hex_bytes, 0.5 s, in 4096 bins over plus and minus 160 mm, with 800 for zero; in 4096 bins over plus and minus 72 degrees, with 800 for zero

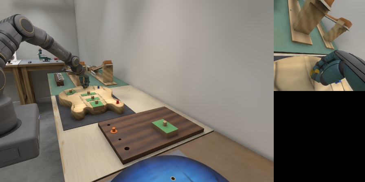R -344 309 1005, -2 100 3, 35 -3 93, 5, tips 13 30 104, 20 48 105, 5 47 104. Base. Camera 368, 1 32 95, 100 -2 0

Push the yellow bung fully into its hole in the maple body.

7FD7FA776800800800DE67F976082D80F86981980384D816800800800
